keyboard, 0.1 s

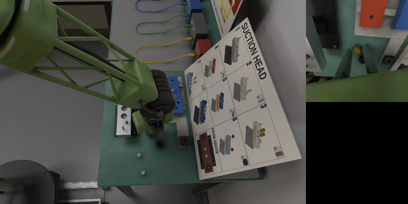R 10 655 245, 0 100 0, 93 0 37, 30. Base. Camera 674, 2 88 48, 100 -2 0

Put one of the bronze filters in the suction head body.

-
